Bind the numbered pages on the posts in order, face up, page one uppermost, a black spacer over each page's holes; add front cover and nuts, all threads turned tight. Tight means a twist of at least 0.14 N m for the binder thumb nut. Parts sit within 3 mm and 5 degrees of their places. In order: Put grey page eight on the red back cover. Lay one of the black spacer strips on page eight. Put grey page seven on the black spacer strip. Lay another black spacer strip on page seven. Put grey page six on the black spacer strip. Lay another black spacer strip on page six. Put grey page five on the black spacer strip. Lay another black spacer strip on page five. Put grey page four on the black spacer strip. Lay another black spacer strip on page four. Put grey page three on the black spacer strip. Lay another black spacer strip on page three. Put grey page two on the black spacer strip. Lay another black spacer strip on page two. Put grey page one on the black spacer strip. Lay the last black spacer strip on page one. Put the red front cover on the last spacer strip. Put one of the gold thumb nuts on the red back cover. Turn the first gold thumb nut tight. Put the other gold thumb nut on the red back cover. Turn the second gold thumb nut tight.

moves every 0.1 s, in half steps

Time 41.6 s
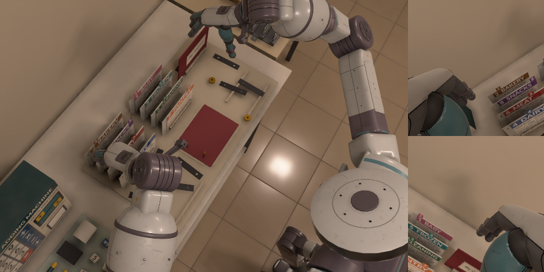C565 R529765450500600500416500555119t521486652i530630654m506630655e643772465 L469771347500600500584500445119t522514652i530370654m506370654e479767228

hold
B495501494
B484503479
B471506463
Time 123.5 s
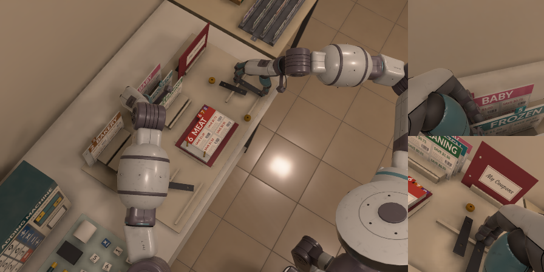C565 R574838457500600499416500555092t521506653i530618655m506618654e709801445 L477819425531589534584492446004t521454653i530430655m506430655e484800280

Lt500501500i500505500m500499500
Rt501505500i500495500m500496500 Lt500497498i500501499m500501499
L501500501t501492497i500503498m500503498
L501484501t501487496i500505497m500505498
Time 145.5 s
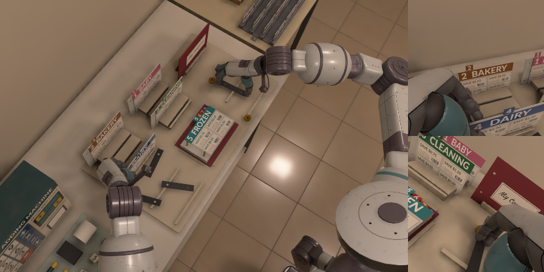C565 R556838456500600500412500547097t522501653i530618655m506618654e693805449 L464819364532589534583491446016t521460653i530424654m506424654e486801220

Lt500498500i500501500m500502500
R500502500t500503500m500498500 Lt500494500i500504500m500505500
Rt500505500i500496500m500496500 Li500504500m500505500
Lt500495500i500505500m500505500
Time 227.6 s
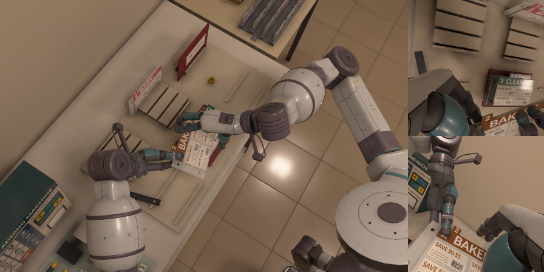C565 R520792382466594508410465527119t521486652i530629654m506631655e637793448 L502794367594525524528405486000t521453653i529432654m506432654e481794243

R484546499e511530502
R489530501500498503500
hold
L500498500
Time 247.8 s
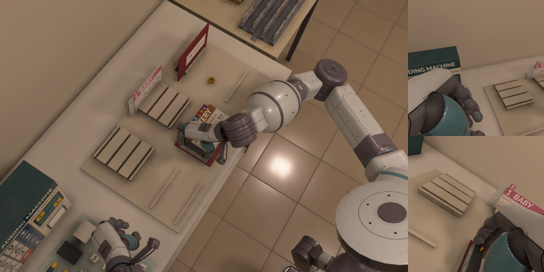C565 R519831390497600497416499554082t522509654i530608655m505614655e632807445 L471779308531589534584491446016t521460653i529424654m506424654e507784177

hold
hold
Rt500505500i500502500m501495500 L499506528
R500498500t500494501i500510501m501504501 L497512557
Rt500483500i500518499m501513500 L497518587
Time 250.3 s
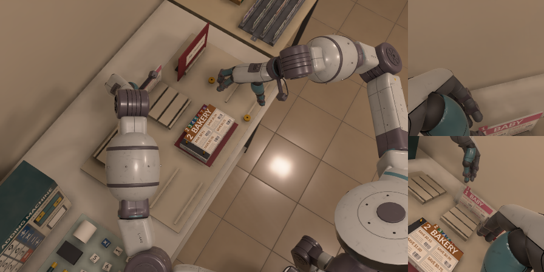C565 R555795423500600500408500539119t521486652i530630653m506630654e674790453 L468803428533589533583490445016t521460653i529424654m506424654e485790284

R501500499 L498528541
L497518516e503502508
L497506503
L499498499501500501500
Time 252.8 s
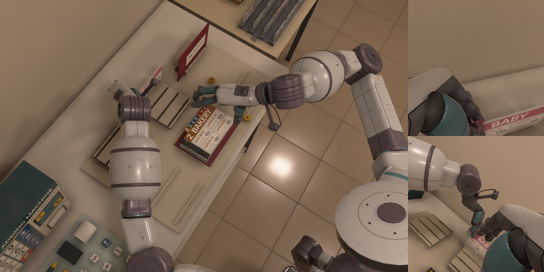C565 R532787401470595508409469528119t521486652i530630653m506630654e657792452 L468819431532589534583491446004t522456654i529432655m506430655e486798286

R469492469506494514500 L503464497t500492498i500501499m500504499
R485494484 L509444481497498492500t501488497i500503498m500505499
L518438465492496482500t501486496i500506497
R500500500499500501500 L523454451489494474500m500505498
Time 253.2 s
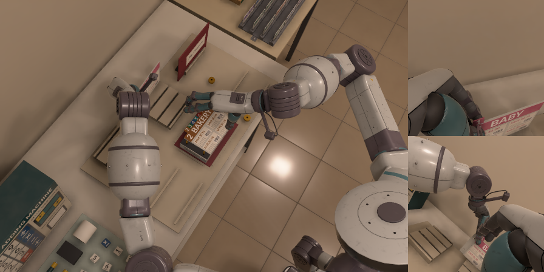C565 R527786397464593510410463524119t521486652i530630653m506630654e652793451 L470809427536588532583485447000t522452653i530432654m506432654e485793285

R500500500 L528476442486492468500t501489496i500508497
L531488436484492467500
L529490435484492467500t500490497e493494469
L531490433486492465500e493496466
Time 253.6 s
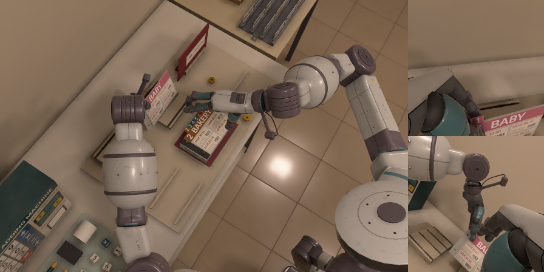C565 R527786397464593510411462524119t521486652i530630653m506630654e652794451 L477805414554580526580461455000t522452653i530432654m505432654e484792279

L532490435484492464500e494500468
L532492435484494464500
L531492436484494467500
L531492436484494467500
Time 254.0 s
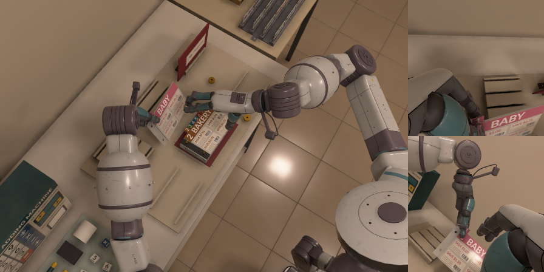C565 R527786397464593510411462524119t521486652i530630653m506630654e653794451 L485802400571567522570438465000t522452653i530432654m505432654e482793272

L531492433484492464500
L533492433484492464500
L531494433484494464500e497510459
L532494435483494465500
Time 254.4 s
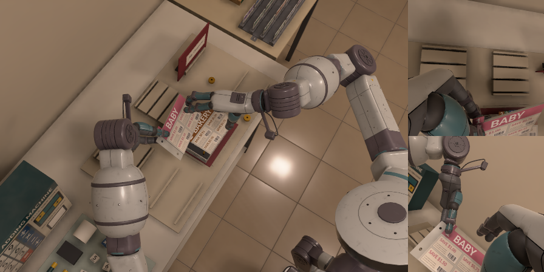C565 R527786397464593510411462524119t521486652i530630653m506630654e653793451 L492799386584550520554419477000t522452653i530432654m505432654e481796263

L533494433484494467500
L533494433486494465500
L532494438486494465500
L524494449487494472500
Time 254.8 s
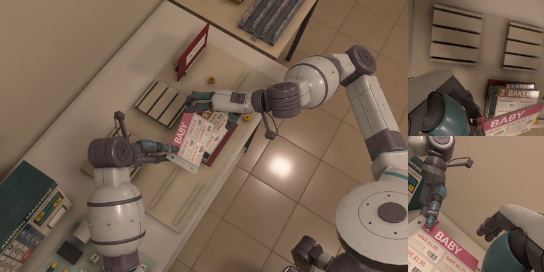C565 R527786397464593510411462524119t521486652i530630653m506630654e653793451 L499797373592533521536408487000t522452653i530432654m505432654e481800253

L517498464491496481500
L509498481
L504500493498500496500
hold
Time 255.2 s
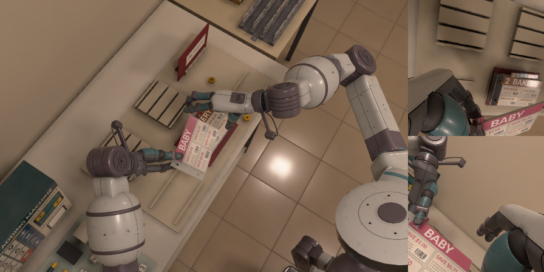C565 R527786397464593510411462524119t521486652i530630653m506630654e653793451 L502796367595524522526404493000t522452653i530432654m505432654e481801249

hold
R495502482497502500500
R490506461493504499500
R481512440490506499500
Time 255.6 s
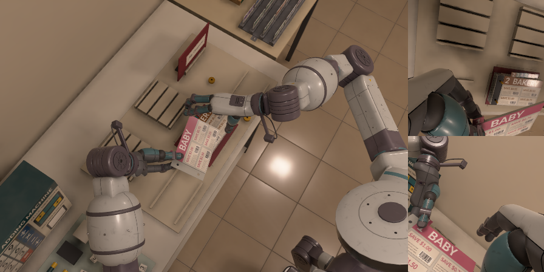C565 R527786395464593509411463526119t521486652i530630653m506630654e649794451 L502796367595524522525404493000t522452653i530432654m505432654e481801249

R477520433490508499500 Lm501505498
R475540445490506499500e450514487
R474554463493504499500
R479552484
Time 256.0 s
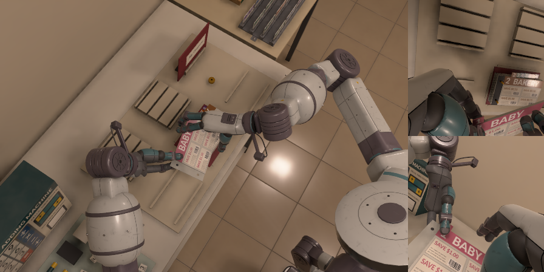C565 R521794382465594503412466533119t521486652i530630653m506630654e638797448 L502796366595523522525404493000t522453653i530432654m506433654e481801249

R486540495
R494522500
L500500500
R500498500
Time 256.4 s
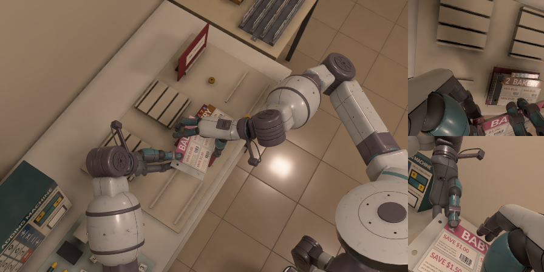C565 R519800381465594503412466533119t521486652i530630653m506630654e637801447 L502796367595523522525404493000t522453653i530432654m506433654e481801249

hold
hold
hold
R497504500496498502500
R496508502493498502500
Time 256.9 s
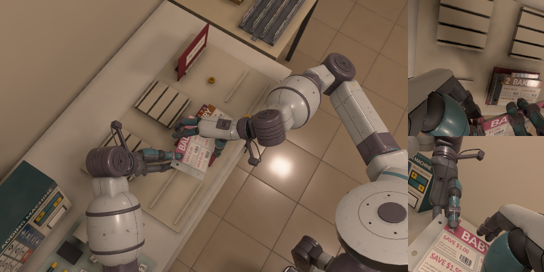C565 R519800381465594502412466533119t521486652i530630653m506630654e637801447 L502796367595523522525404493000t522453653i530432654m506433654e481801249

R497508503494498500500
hold
hold
hold
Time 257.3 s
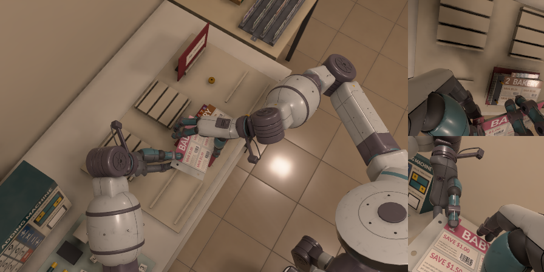C565 R518801381464593499412467533119t521486652i530630653m506630654e638803447 L502796367595523522525404493000t522453653i530432654m506433654e481801249

hold
Rt500502500i500495501m500498500
Rt500505501i500492501m500494500
Rt500508501i500490501m500491500
Rt500509501i500495500m500490500
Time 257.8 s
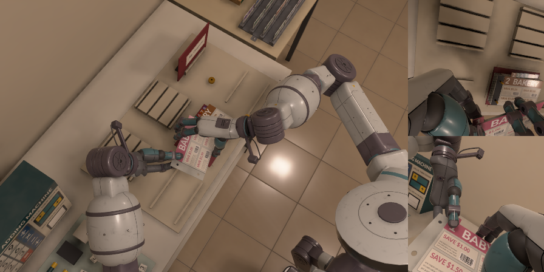C565 R518801381465593499412467533111t522491653i530621655m506624654e638803447 L502796367595523522525404493000t522453653i530432654m506433654e481801249

Rt500502500m500495500
Ri500501500m500499500
Rt500507502i500496501
Rt500513502i500493501m500497500
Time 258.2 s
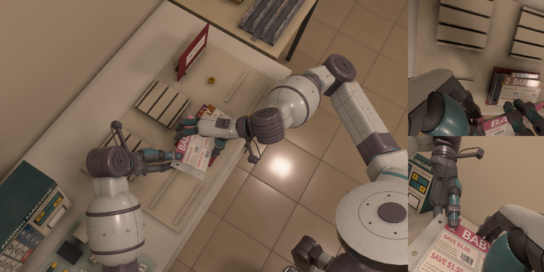C565 R518801381465593499412467533107t521493653i530620655m506621654e638803447 L502796367595523522525404493000t522453653i530432654m506433654e481801249

Rt500516502i500491501m500496500
Rt500514502m500495500
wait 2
Rt501513502 Lt500495499i500503499m500503499
Lt500499500i500501500m500501500
L497500500t500501500i500499500m500499500
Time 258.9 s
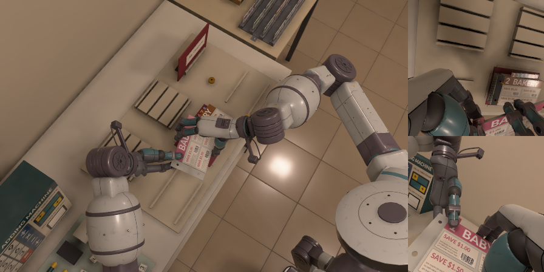C565 R518801381465593499412467533105t521495653i530620654m506620654e638803447 L502796367595523522525404493002t522454654i530431654m506432655e481801249

hold
Li500499500m500499500
Lt500501500i500499500m500498500
Lt500505500i500495500m500495500
R500502503 L496498499t500506500i500493500m500493500
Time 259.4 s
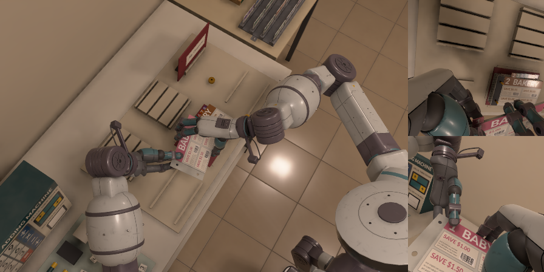C565 R518801381465593499412467533105t522495653i530620654m506620654e638803447 L502796367595523522525403493007t522456654i530429654m506429655e481801249

R506512517500504494500 L474492496i500495500
R515526538498510487500 L455488499503502503500
R521540557498514482500 L459486536506504514500e496476540
R526550569498516479500e534498510 L481488577510506525500e498468568
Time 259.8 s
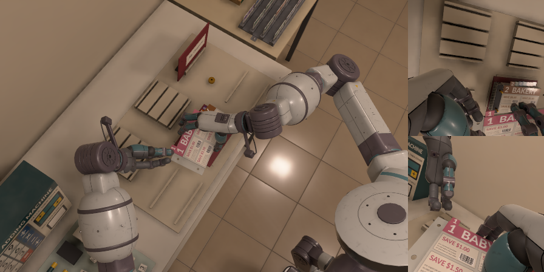C565 R522808390474597500412476540104t522495653i530620654m506619654e642803448 L494794371594528521531406490016t522460653i530424654m506423655e481799252

R531552576497518476500e536496508 L507490603512508532500e500470584
R531550576499518477500e533498505 L520494609514508535500e503474583
R528552574499518477500e530502506 L521494608516508533500e508474580
R525550565498516479500e526502504 L519496607516506533500e511474577
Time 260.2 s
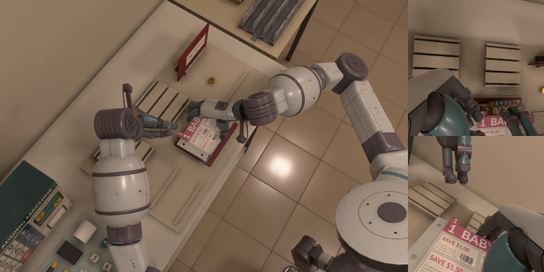C565 R529819406490600500415492552104t522495653i530620654m506619654e649803450 L497793393586548519551417478016t522461654i530424654m506424655e482793270

R517546547498512485500 L518496608514506535500e514472577
R510540528500506492500 L522496609514506535500e517472577
R506524511 L522496609517506535500
L524494608517508535500
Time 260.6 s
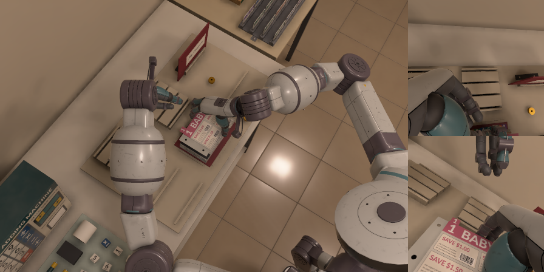C565 R531826411496600500417497556104t522495653i530620654m506619654e653805450 L500793416573565520568434466016t522461654i530424654m506424655e486787287

L524496605516508533500
R499498499 L522496606516506533500e527474568
L521498608517506535500e530474571
L524498608517506535500e533478571
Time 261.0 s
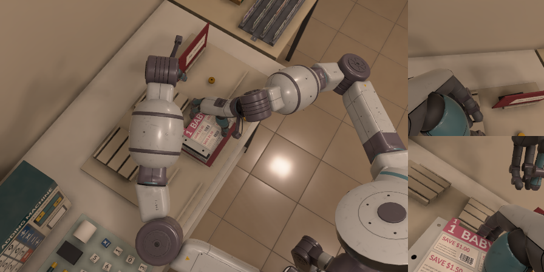C565 R531826411496600500417497555104t522495653i530620654m506619654e653805450 L504793436560577523577453457016t522461654i530424654m506424655e492782303

L524498608517506535500e536480568
L522498606517506535500e539482570
L524498605516506533500e543486569
L522502598514506532500e543488563
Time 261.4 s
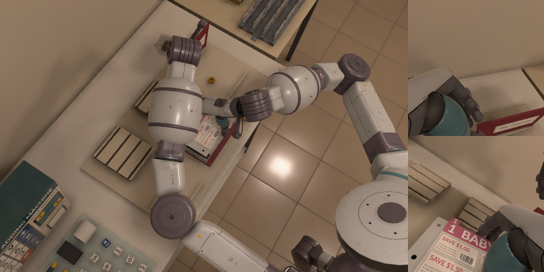C565 R531826411496600500417497555104t522495653i530620654m506619654e653805450 L508794461539587530583480448016t522461654i530424654m506424655e501778318

L518510573513506525500e529494540
L511520545509502517500
L505516521
L502506507503500503500
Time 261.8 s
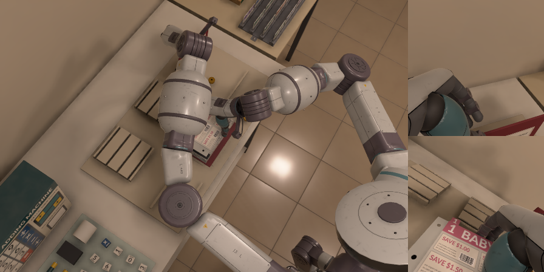C565 R531826411496600500417497555104t522495653i530620654m506619654e653805450 L509797470531589533584491446016t522461654i530424654m506424655e505777325

hold
hold
R504502501494502503500 L503516500
R507504501490502508500 L503534500
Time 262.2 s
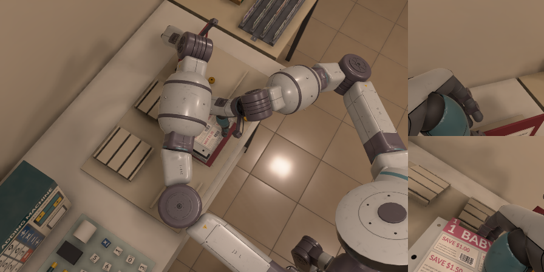C565 R531826411495600499417497556104t522495653i530620654m506619654e653805450 L510797470531589534583492446016t522461654i530424654m506424655e505778325

R507504501486500509500 L501544501
R506506500488500508500 L500540500
R504512501492500506500 L500540500
R501518499 L500536500
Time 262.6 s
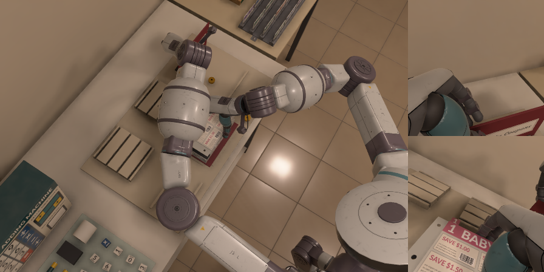C565 R533828411489599491417496556104t522495653i530620654m506619654e659809450 L510807470531589534583492446016t522461654i530424654m506424655e504784324

R500518500 L500522500
R500514500
R500512500t500512502i499490502
R500512500
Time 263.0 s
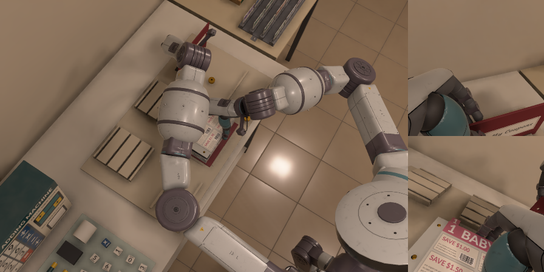C565 R532831411489599490417496556104t521495653i530620654m506619654e660811450 L510809470531589534584492446016t522461654i530424654m506424655e504785323

R500514500
R500516500
R500510503
hold
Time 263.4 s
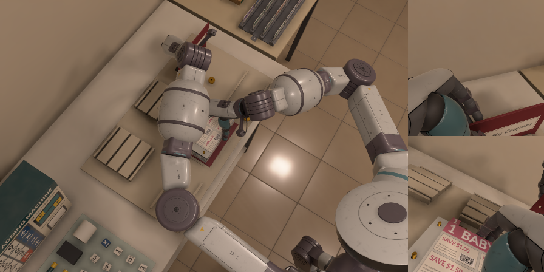C565 R532833411489599491417496556105t521494653i529620655m506620654e661812450 L510809470531589534584492446016t522461654i530424654m506424655e504785324

R500506497
R500506494
R500510497501500499500
R500510500503500497500
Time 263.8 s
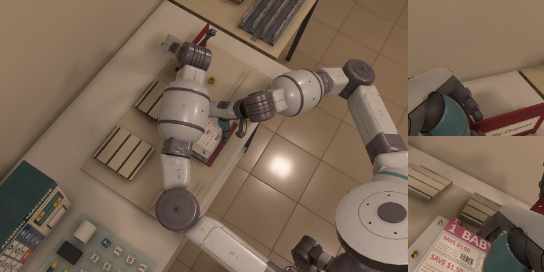C565 R532834411489599491417496556105t521494653i529620655m506620654e660812450 L510809470531589534583492446016t522461654i530424654m506424655e504785324

R500508500
hold
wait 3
R499502501
R499500501
